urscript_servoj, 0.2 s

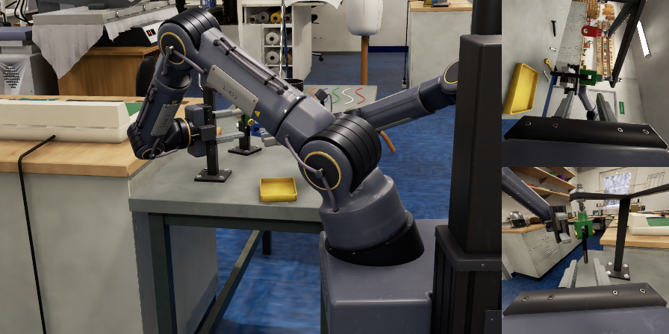R joints -20 88 20 44 58 54 63, 533 330 123, -18 98 -10, 98 18 1, 30. L joints 54 40 3 83 64 94 -47, 475 397 178, 52 -85 0, 1 1 100, 42. Torso joints 475. Camera -963 304 543, 95 4 -31, 3 -100 -3
servoj([-0.3496, 1.5330, 0.3528, 0.7639, 1.0053, 0.9500, 1.0928]) # right
rq_move(186) # right
servoj([0.9371, 0.7009, 0.0521, 1.4462, 1.1188, 1.6461, -0.8147]) # left
rq_move(158) # left
set_torso([0.475])

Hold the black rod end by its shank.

servoj([-0.3484, 1.5437, 0.3632, 0.7637, 1.0199, 0.9327, 1.0885]) # right
rq_move(193) # right
servoj([0.9384, 0.7018, 0.0518, 1.4442, 1.1183, 1.6481, -0.8129]) # left
rq_move(165) # left
